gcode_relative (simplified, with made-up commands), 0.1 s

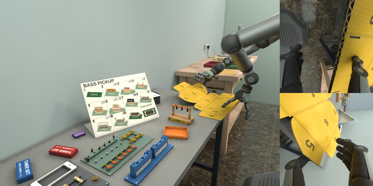R 683 -133 97, 43 80 -41, 8 41 91, 56, tips 0 -39 145, 23 35 147, 0 35 147, -23 35 147. L 367 49 -8, 27 0 -96, 96 1 27, 126, tips 0 80 143, 23 -74 147, 0 -74 147, -23 -74 147. Base. Camera 179 1352 516, 56 -77 -31, -81 -58 -4

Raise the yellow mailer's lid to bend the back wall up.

T1 G91 G1 X-13.6 Y3.0 Z13.3 A-2.2 B-7.2 C7.8 S58.5
T1 M100 (index) 0.0 1.4 0.0
T1 M100 (ring) 0.0 1.5 0.0
T2 G91 G1 X0.0 Y0.0 Z0.0 A0.0 B0.0 C0.0 S121.8
